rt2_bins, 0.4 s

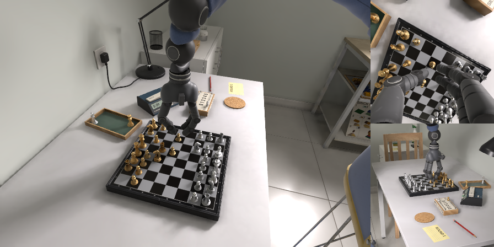R 644 -173 81, -1 -1 -100, -87 -50 1, 16, tips 0 -20 177, 15 19 178, -15 19 178. Camera 442 338 532, 26 -74 -62, -93 -36 4

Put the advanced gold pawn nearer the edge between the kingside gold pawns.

0 128 128 105 128 128 128 229 128 128 128 128 128 128 128 128 128
